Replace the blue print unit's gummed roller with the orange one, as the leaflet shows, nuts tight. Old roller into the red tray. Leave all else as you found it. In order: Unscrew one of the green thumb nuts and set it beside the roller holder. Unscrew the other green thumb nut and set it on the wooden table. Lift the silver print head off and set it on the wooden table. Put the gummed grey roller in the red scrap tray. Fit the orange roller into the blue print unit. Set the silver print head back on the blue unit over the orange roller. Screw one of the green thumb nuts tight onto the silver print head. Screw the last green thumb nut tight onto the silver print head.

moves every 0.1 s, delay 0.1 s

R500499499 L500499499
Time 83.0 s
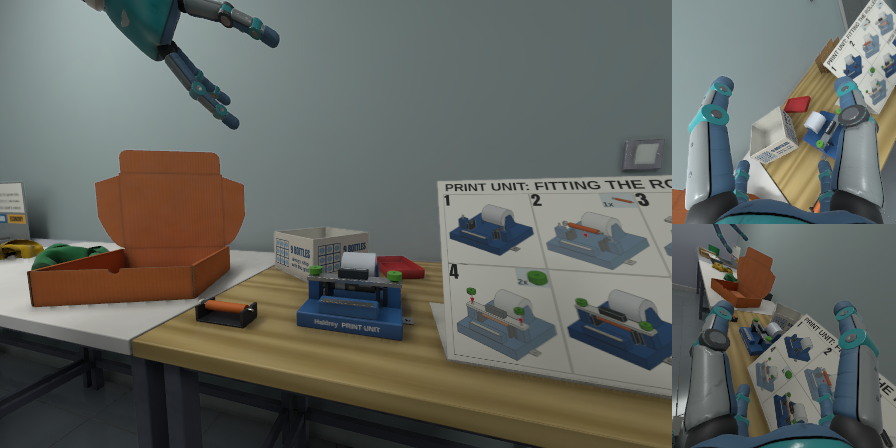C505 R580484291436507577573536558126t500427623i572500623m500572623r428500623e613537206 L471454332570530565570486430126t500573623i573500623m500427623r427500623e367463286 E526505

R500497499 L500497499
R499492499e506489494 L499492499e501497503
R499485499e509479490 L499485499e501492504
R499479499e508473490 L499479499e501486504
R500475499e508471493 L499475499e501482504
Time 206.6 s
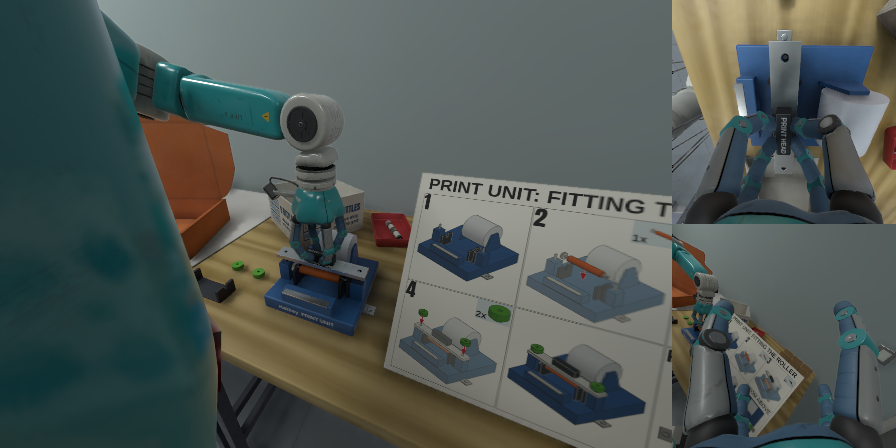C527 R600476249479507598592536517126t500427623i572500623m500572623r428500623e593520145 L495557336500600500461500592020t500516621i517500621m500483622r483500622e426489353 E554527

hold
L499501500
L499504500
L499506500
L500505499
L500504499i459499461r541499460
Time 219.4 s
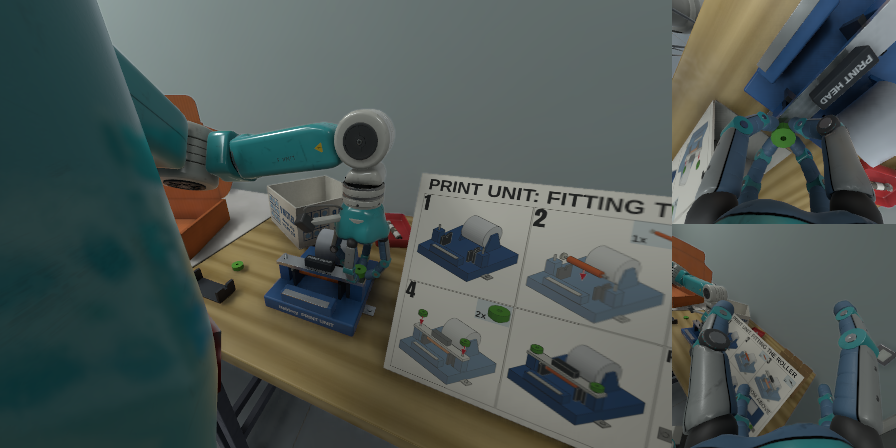C527 R600476249479507598592536517126t500427623i572500623m500572623r428500623e593520145 L512561329500600500412500547019t500516621i517500622m500483622r484500622e442516347 E554527

L500498500501543500500t500486492i478500486m500522487
L499498500500551500500t500483490i474500483m500526483r525500483
L499498500500553500500t500480487i470500478m500529479r529500479
L500498500500553500500t500485491i476500485m500523485r523500485
L499498500500553500500t500483489i473500482m500526482r526500482
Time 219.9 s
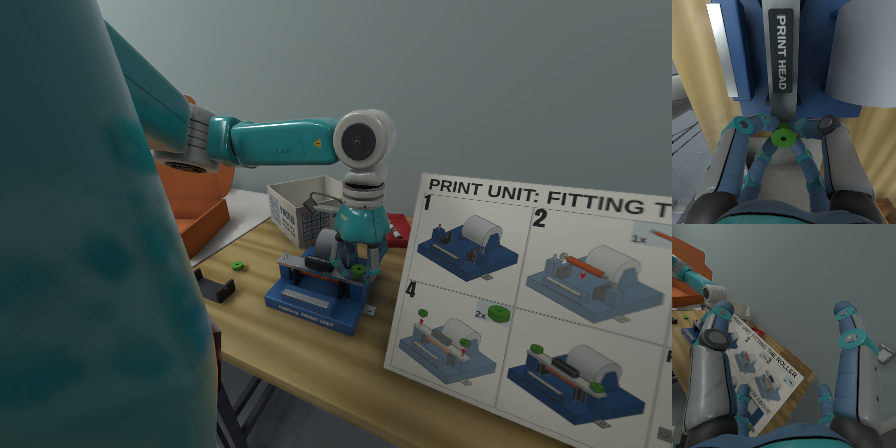C527 R600476249479507598592536517126t500427623i572500623m500572623r428500623e593520145 L512561329500600500481500598019t500516621i516500622m500483621r484500622e443508351 E554527

L499498500501553500500t500484491i475500484m500524485r524500484
L499498500501553500500t500483490i474500483m500526483r526500483
L499498500500553500500t500480488i471500479m500529480r529500479
L499498500500553500500t500478485i468500475m500532476r532500475
L499498500501553500500t500477484i467500474m500533474r533500474
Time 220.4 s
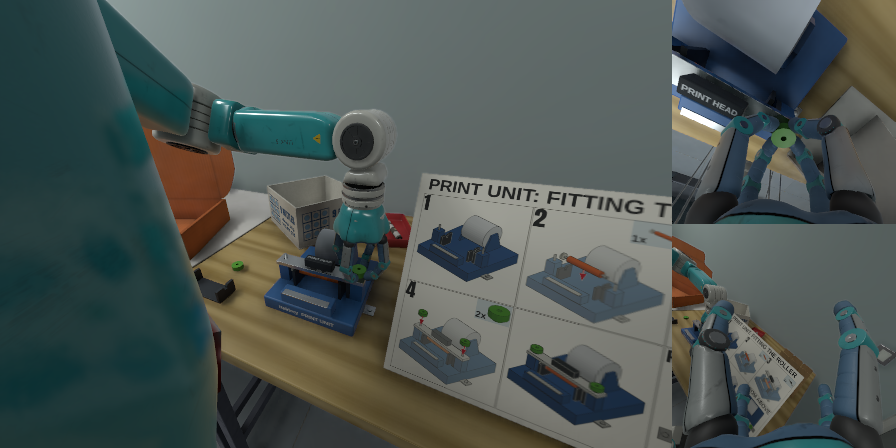C527 R600476249479507598592536517126t500427623i572500623m500572623r428500623e593520145 L512561329500600500571500571019t500516621i516500621m500484621r484500621e444501354 E554527

L499498500501553500500t500483490i475500484m500525484r525500484
L499498500500553500500t500495498i492500497m500508497r508500497
L499498500500543500500t500501500i501500500m500499500r499500500
L499498500500505500500t500502500i502500500m500498500r498500500
L500498500500467500500t500503500i503500500m500497500r497500500
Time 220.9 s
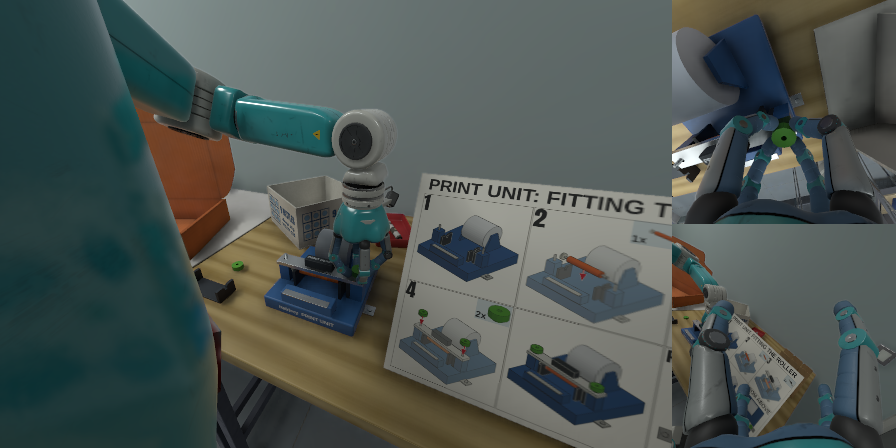C527 R600476249479507598592536517126t500427623i572500623m500572623r428500623e593520145 L512561330500600500600500509023t500518622i518500622m500481622r482500622e445497356 E554527

L500499500500450500500t500503500i503500500m500497500r497500500
L499499500500447500500i503500500
L499499499500447500500
L500498499500447500500t500502500i503500500m500497500r497500500
L500498499500447500500t500503501i503500501m500497501r497500501
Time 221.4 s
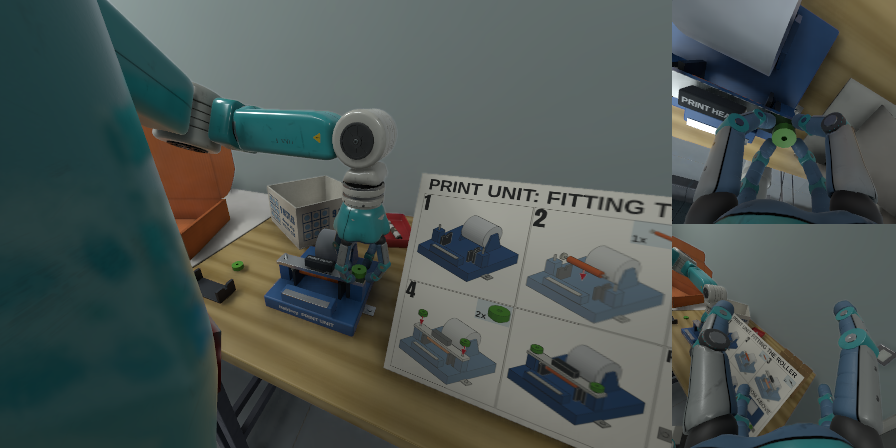C527 R600476249479507598592536517126t500427623i572500623m500572623r428500623e593520145 L512560330500600500550500586030t500521622i522500622m500478622r478500622e444503353 E554527

L499499500500447500500t500503501i503500501m500497501r497500501
L499499500500447499500t500503501
L500499499500447499500m500498500r498500500e498511495
L499499499500447500500i501500500
L500499500499447500500t500495500i496500500m500504500r505500500
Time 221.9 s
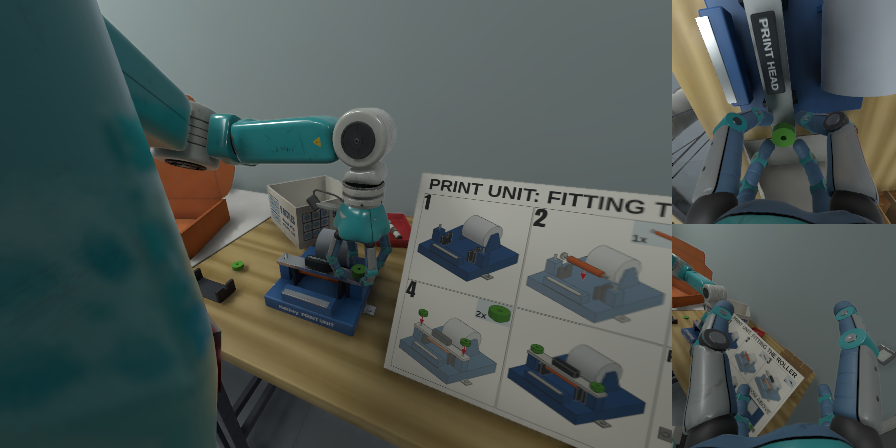C527 R600476249479507598592536517126t500427623i572500623m500572623r428500623e593520145 L512560329500600500456500590037t500525623i525500623m500475623r475500623e443510350 E554527

L499499500499448500500t500495500r505500500
L499499500500452500500t500495500i496500500r505500500
L500499500500471500500t500495500i495500500m500505500r505500500
L500499499500490500500r504500500
Lt500496499i494500498m500506498r506500498
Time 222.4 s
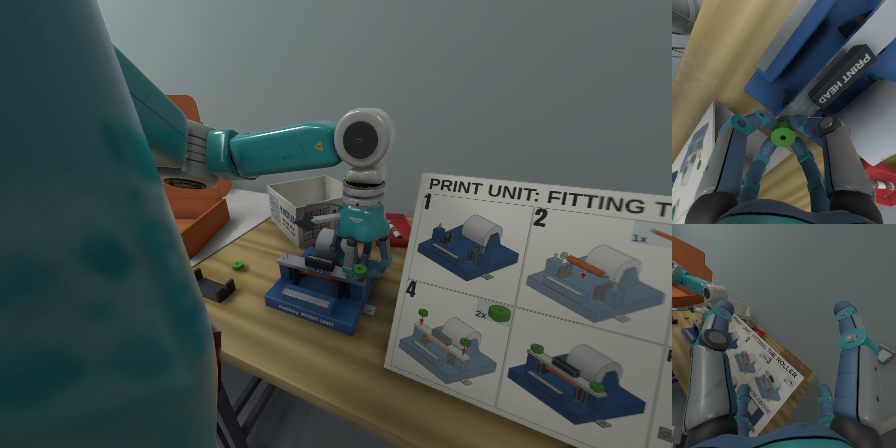C527 R600476249479507598592536517126t500427623i572500623m500572623r428500623e593520145 L512560330500600500410500545024t500518623i519500623m500481623r482500623e442515347 E554527

Lt500488494i482500491m500518491r518500490
L500498500500505500500t500486492i480500489m500520489r520500488
L500498500500524500500t500489494i484500491m500516491r517500491
L500498500500543500500t500490495i485500493m500514493r515500493
L500498499500552500500
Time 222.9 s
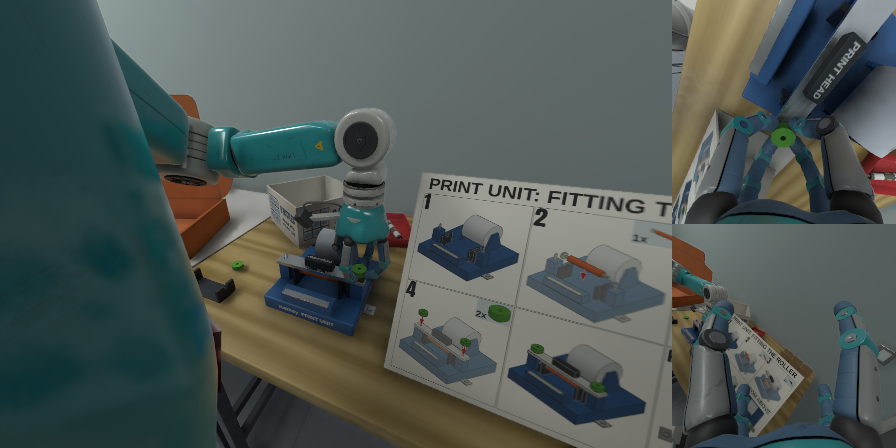C527 R600476249479507598592536517126t500427623i572500623m500572623r428500623e593520145 L512560330499600500430500571020t500516622i517500622m500483622r484500622e443513349 E554527

L500498499501553500500i485500492r515500492
L499498499501553500500
L499498500500553500500
L499498500500552500500
L499498500500552500500
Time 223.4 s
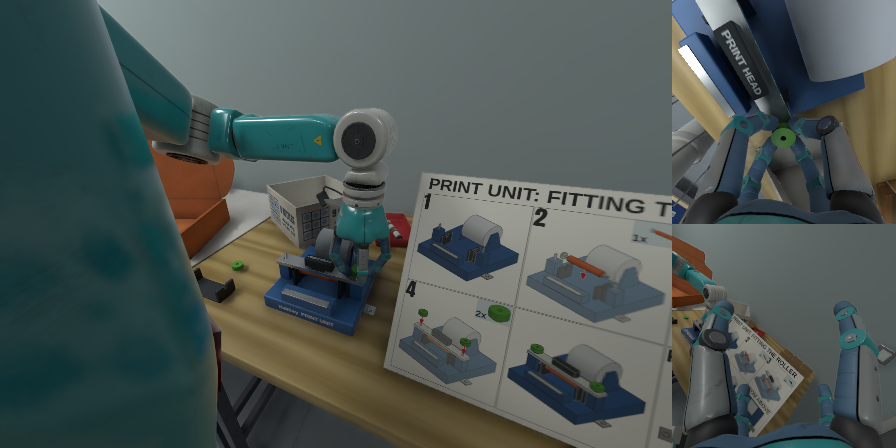C527 R600476249479507598592536517126t500427623i572500623m500572623r428500623e593520145 L512560329500600500520500598020t500516622i517500622m500483622r484500622e443505353 E554527

L499498500500553500500
L499498500500553500500t500488494i483500491m500517491r518500491
L499498500501554500500t500487492i481500489m500519489r520500488
L499498500501553500500t500490495i485500493m500515493r515500493
L499498500500553500500t500497499i496500498m500504498r505500498
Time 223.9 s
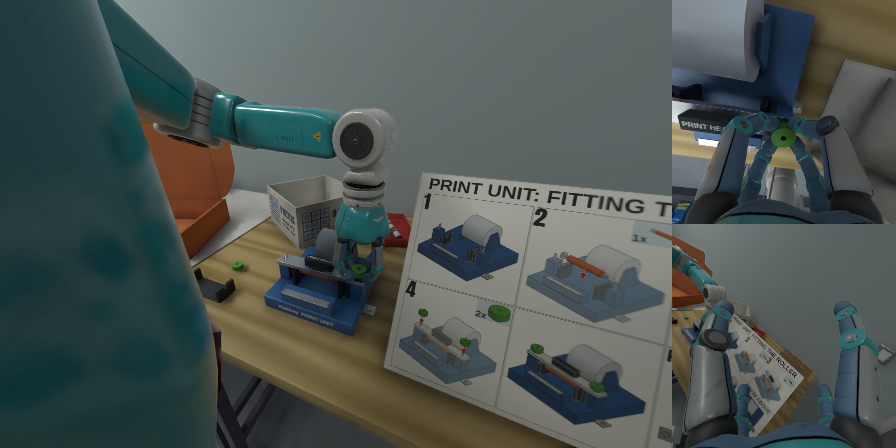C527 R600476249479507598592536517126t500427623i572500623m500572623r428500623e593520145 L512561329500600500592500538020t500516622i517500622m500483622r484500622e445499355 E554527

L499498500500543500500t500501500i501500500m500499500r499500500
L499498500500505500500t500502500i502500500m500498500r498500500
L499498500500468500500t500503500i503500500m500497500r497500500
L499499500500450500500t500505500i504500500m500496500r496500500
L500499500500447500500t500506500i505500500m500495500r493500500
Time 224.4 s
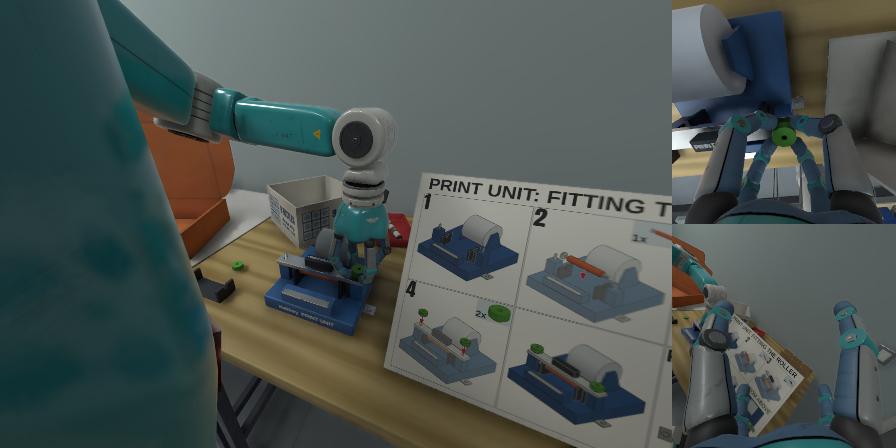C527 R600476249479507598592536517126t500427623i572500623m500572623r428500623e593520145 L512560330500600500590500544028t500521623i520500622m500479622r480500623e445499355 E554527

L500499499500447500500r495500500
L500499499500447500500i503500500
L499499500500447500500i502500501m500498501
L499499500500447500500e497509496
L500498500500447499500
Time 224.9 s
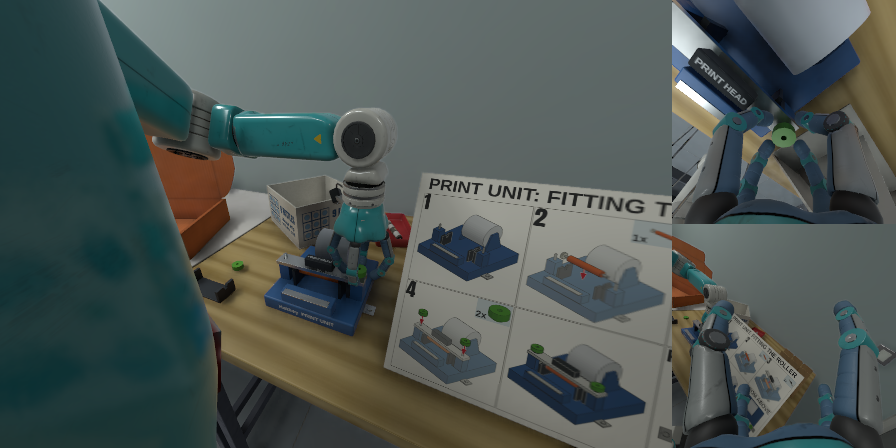C527 R600476249479507598592536517126t500427623i572500623m500572623r428500623e593520145 L512560330500600500513500599037t500525623i525500623m500475623r475500623e443505352 E554527

L500499499500447499500
L499499499500448500500
L499499500500448500500t500496500i495500500m500505500r505500500
L500499500499447500500
L500498500499452500500t500496500i494500500m500506500r505500500
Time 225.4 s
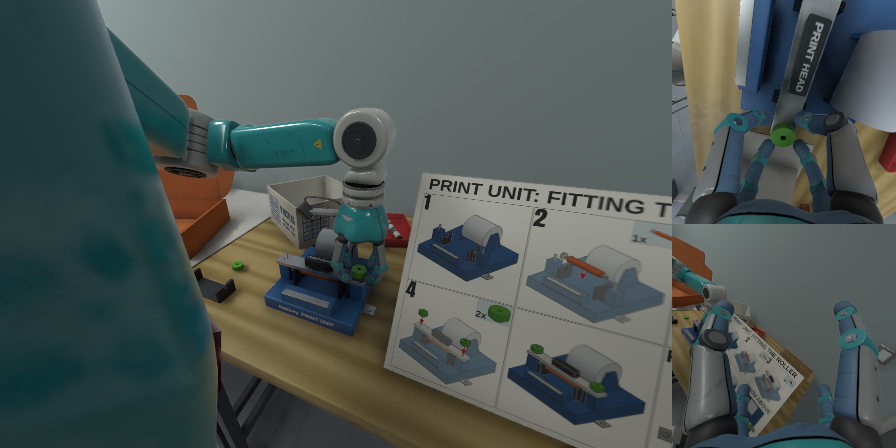C527 R600476249479507598592536517126t500427623i572500623m500572623r428500623e593520145 L512560330500600500425500566031t500522623i522500623m500478623r478500623e443513348 E554527

L499498500500471500500t500496500i494500500m500506500r505500500
L499499499501490500500t500496500r504500500
Lt500497499i493500497m500507497r506500498
L500499500500500500500t500489494i481500489m500519489r518500490
L500499500500505500500t500492495i485500491m500515491r514500492
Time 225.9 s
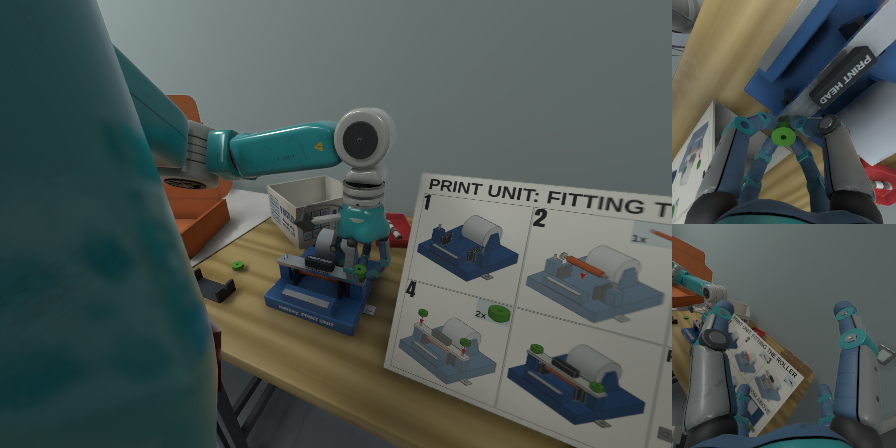C527 R600476249479507598592536517126t500427623i572500623m500572623r428500623e593520145 L512560329500600500411500545021t500517622i517500623m500483623r483500622e442515347 E554527

L499498500500524500500t500492496i484500492m500515492r514500493
L499498500500543500500t500489494i480500489m500519489r518500490
L499498500500551500500t500486492i476500485m500523486r522500486
L500498500500553500500t500483490i472500482m500527482r526500483
L500498500501553500500t500486492i475500485m500524485r523500486
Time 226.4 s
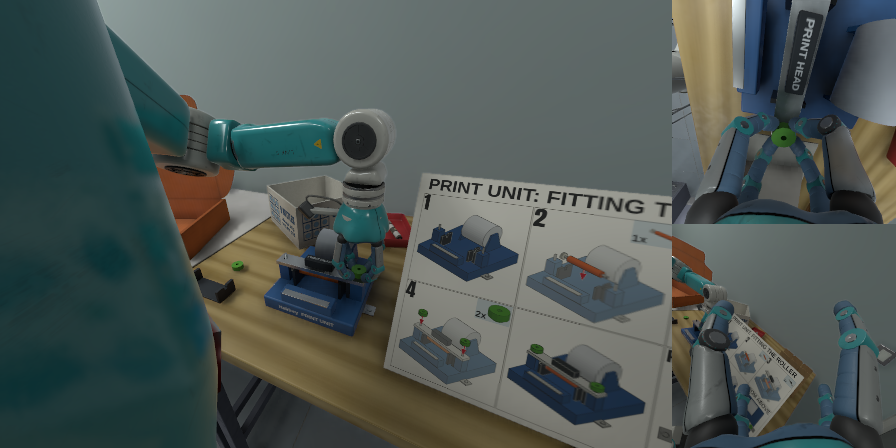C527 R600476249479507598592536517126t500427623i572500623m500572623r428500623e593520145 L512561329500600500462500593019t500516621i516500622m500484622r484500622e443509350 E554527

L499498500501553500500t500485491i475500484m500525484r524500485
L499498500500553500500t500484490i473500482m500527482r525500483
L500498500500553500500t500485492i475500484m500525485r524500485
L500498500500553500500t500483490i471500481m500528481r527500482
L499498500500553500500t500484491i473500483m500527483r525500484
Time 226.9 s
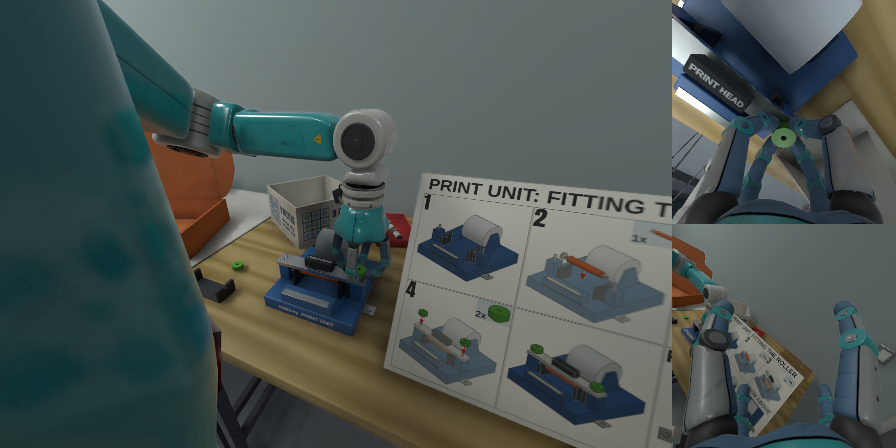C527 R600476249479507598592536517126t500427623i572500623m500572623r428500623e593520145 L512561329500600500556500583019t500516621i516500622m500484622r484500621e444502354 E554527

L500498500500553500500t500484490i473500482m500527482r526500483
L500498500501553500500t500487493i479500488m500521488r521500488
L500498500501553500500t500496498i493500497m500507497r507500497
L499498500500543500500t500501500i501500500m500499500r499500500
L499498500500506500500t500502500i502500500m500498500r498500500
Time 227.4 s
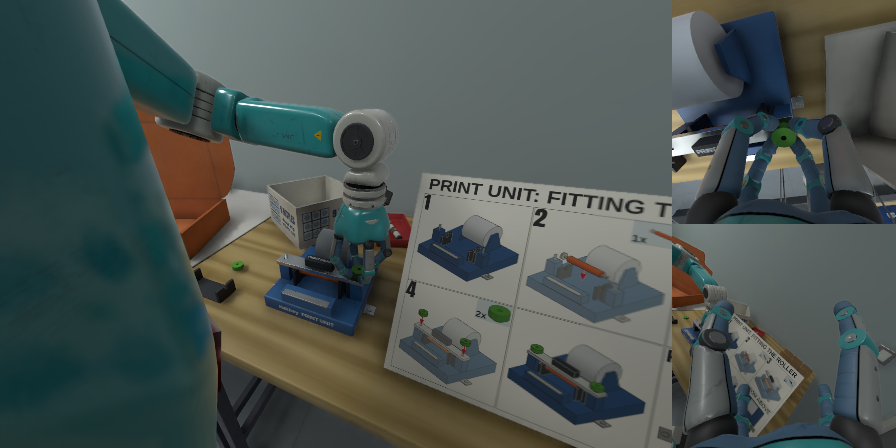C527 R600476249479507598592536517126t500427623i572500623m500572623r428500623e593520145 L512561329500600500600500505022t500517621i517500623m500482622r482500622e446497356 E554527

L499498500500468499500t500503500i503500500m500497500r497500500
L499499500500450499500t500504500i504500500m500497500r497500500
L500499499499447500500t500503500i503500500
L500499499499447500500t500501500
L500499499500447500500t500502501i503500500m500497500r497500500
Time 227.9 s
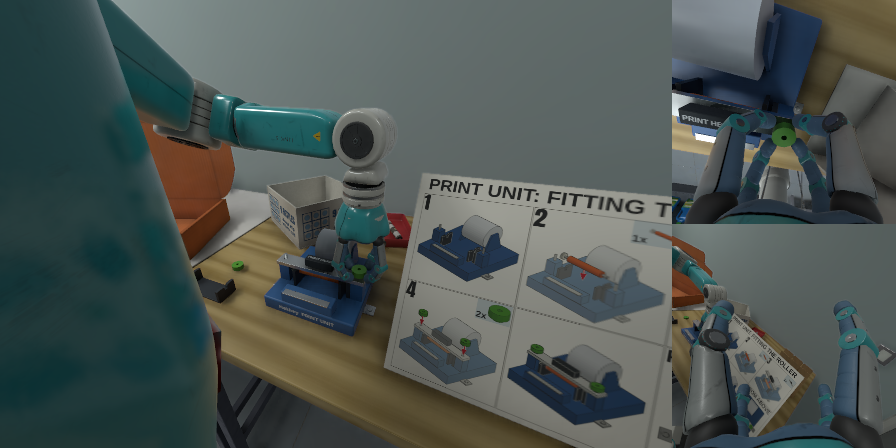C527 R600476249479507598592536517126t500427623i572500623m500572623r428500623e593520145 L512560329500600500566500575030t500522621i521500623m500479623r479500622e444502354 E554527

L499499500500447500500t500503501i503500500m500497500e498510496
L499499500500447500500t500503501i503500500m500497500r497500500
L499498500500447500500r498500501
L499498499500448500500
L500499499500447499500i501500501
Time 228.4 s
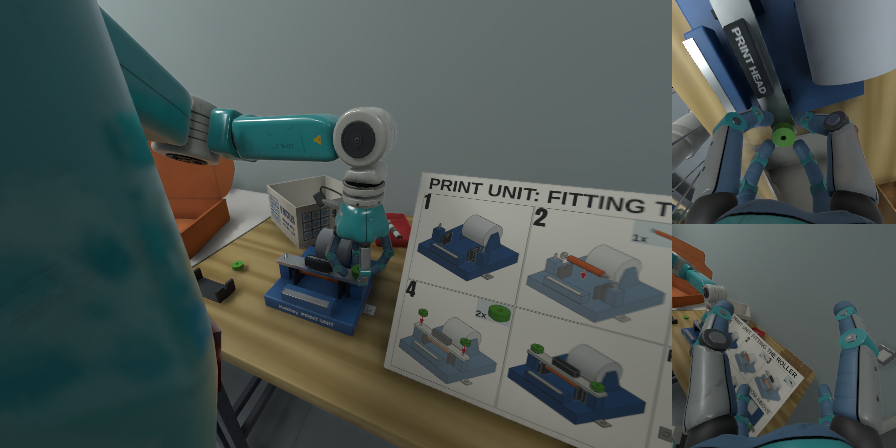C527 R600476249479507598592536517126t500427623i572500623m500572623r428500623e593520145 L512560329500600500475500597036t500525623i525500623m500475623r475500623e443508351 E554527

L500499500500446499500t500496500i496500500m500504500r504500500
L499499500499446500500i496500500r505500500
L499499500499452500500t500496500i495500500r505500500
L500499500500471500500t500496500i496500500m500504500r505500500
Lt500496500i496500500m500504500r504500500
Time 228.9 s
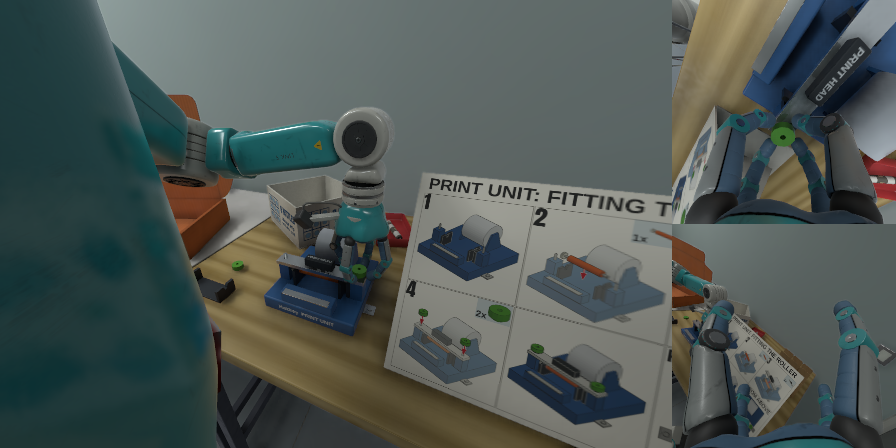C527 R600476249479507598592536517126t500427623i572500623m500572623r428500623e593520145 L512560330500600500411500545027t500520623i520500623m500479623r480500623e442515347 E554527

Li496500500r503500500
Lt500495498i491500496m500508497r509500496
L499499500500505500500t500488493i481500489m500518490r519500489
L499499500500524500500t500485491i476500486m500522487r523500486
L500498500501543500500t500487493i479500488m500520489r520500488
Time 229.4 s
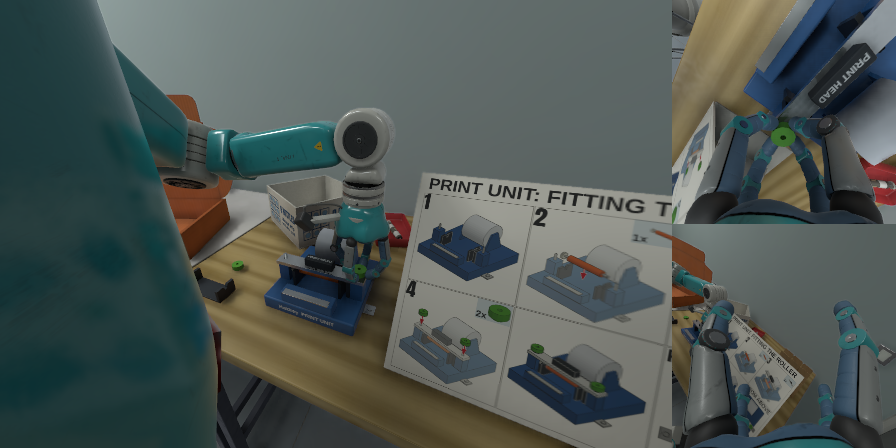C527 R600476249479507598592536517126t500427623i572500623m500572623r428500623e593520145 L512560330500600500418500557020t500516622i517500622m500483622r484500622e442514348 E554527

L500498499501552500500i479500488m500520489r521500488
L500498499500553500500t500486492i476500486m500523487r523500486
L499498500500553500500i478500487m500521488r522500487
L499498500500552500500
L499498500501553500500i477500486m500522487r523500486
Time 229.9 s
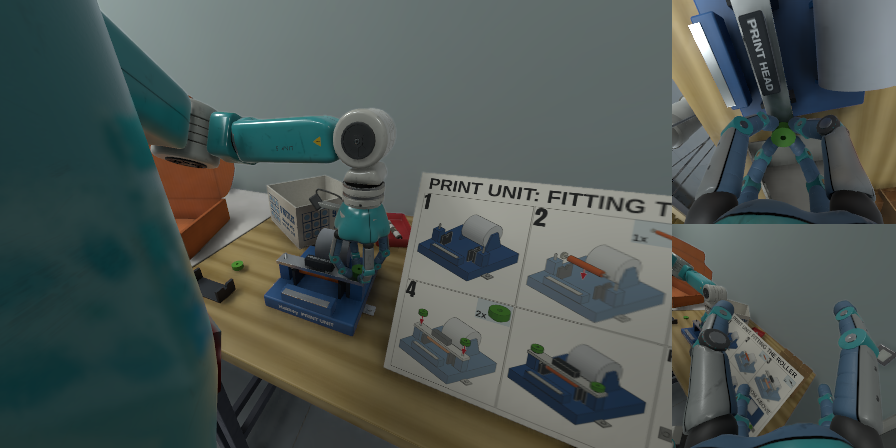C527 R600476249479507598592536517126t500427623i572500623m500572623r428500623e593520145 L512560329500600500501500600019t500516622i517500622m500483622r484500622e443506352 E554527

L499498500501553500500t500483490i474500483m500525484r526500483
L499498500500553500500t500481488i471500480m500528481r529500480
L499498500500553500500t500480488i470500479m500529480r530500479
L499498500501553500500
L499498500501553500500t500486492i478500487m500522487r522500487
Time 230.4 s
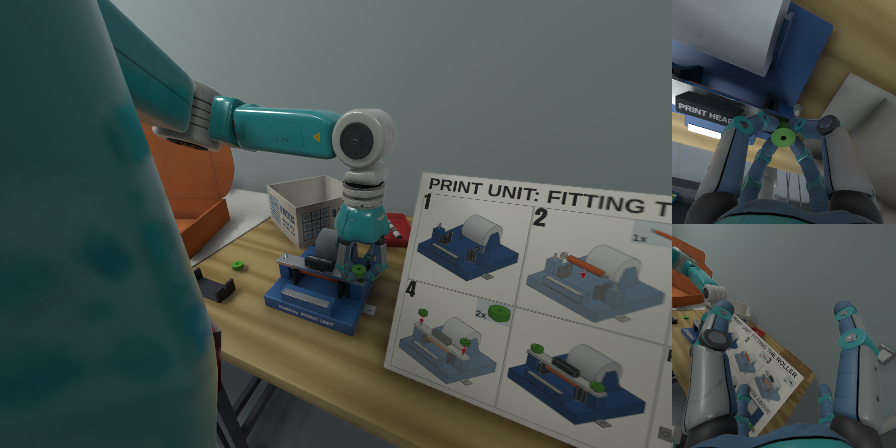C527 R600476249479507598592536517126t500427623i572500623m500572623r428500623e593520145 L512561329500600500583500555019t500516621i516500622m500483622r484500622e444500355 E554527

L499498500501553500500t500496498i493500497m500507497r507500497
L499498500500543500500t500501500i501500500m500499500r499500500
L499498500500505500500t500502500i502500500m500498500r498500500
L499498500500468500500t500503500i503500500m500497500r497500500
L500498500500451500500t500504500i504500500m500496500r496500500
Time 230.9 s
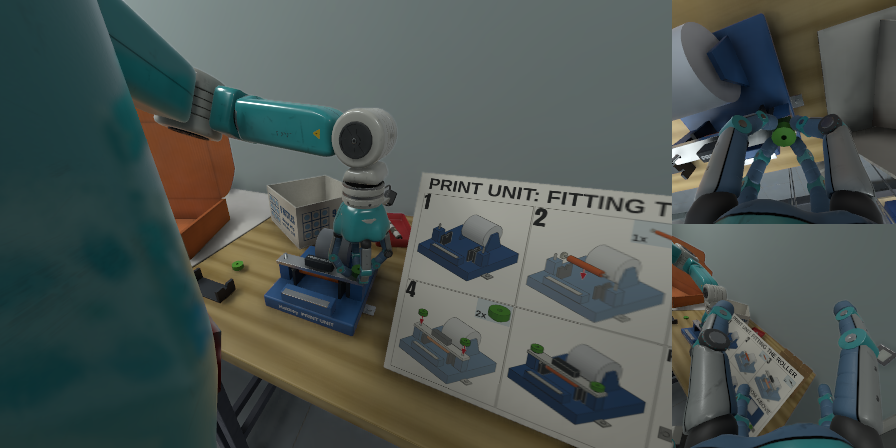C527 R600476249479507598592536517126t500427623i572500623m500572623r428500623e593520145 L512560329500600500597500526025t500519622i519500622m500481622r481500623e445498356 E554527

L500499500500447500500t500505500i505500500m500495500r494500500
L499499499500446500500t500504501i505500501m500496501
L499499499500447500500t500503501m500497501e498509496
L500499500500447499500t500502501m500498501
L500499500500448499500
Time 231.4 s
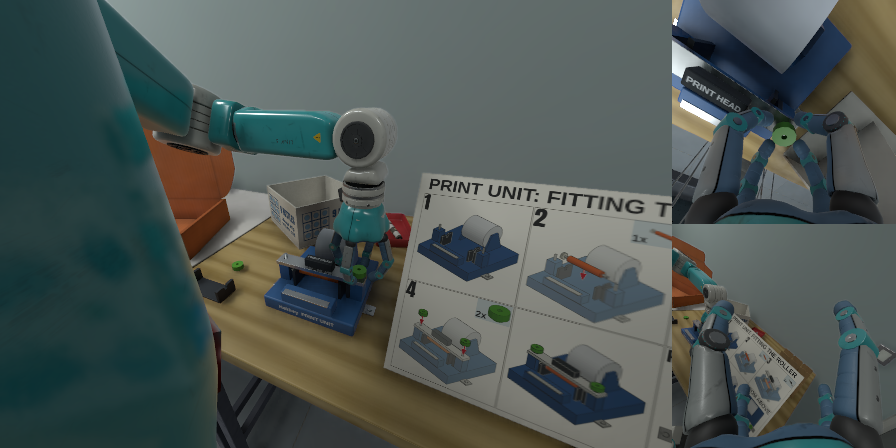C527 R600476249479507598592536517126t500427623i572500623m500572623r428500623e593520145 L512560330500600500532500595035t500525623i525500623m500476623r475500623e444504353 E554527

L499499500499447500500
L499499499499447500500m500499500
L500499499500448500500
L500498500500447500500t500495500i495500500m500505500r504500500
L499498500500447500500m500505500
